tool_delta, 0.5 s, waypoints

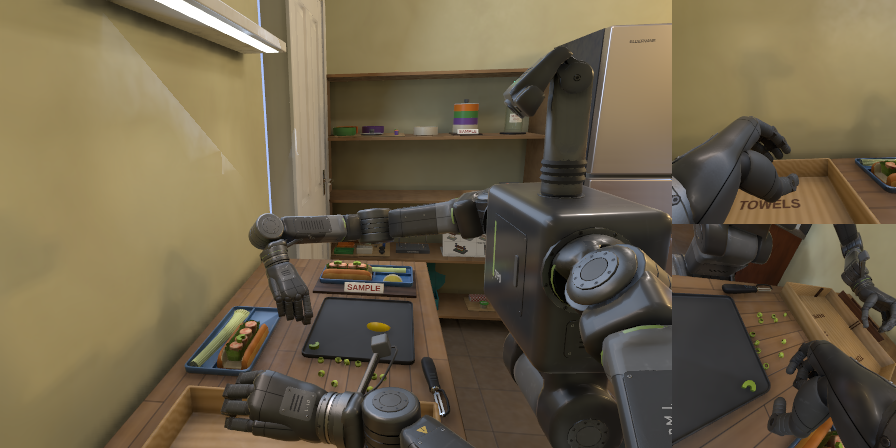R -92 462 874, 7 100 5, 49 1 -87, 21, tips 17 22 107, 17 72 107, 6 43 74, -9 40 66, -21 39 59. L -126 401 524, -55 57 61, 80 58 18, 29, tips 15 -25 125, 21 -69 126, 4 -69 125, -12 -70 121, -27 -72 109. Base. Camera 1404, 0 26 97, 100 2 0

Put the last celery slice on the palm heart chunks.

R529507507501500479501t500500500i500500500m500500499l500500500 L500500500500500500501t500500500i500500500m500500500r500501500l500500500
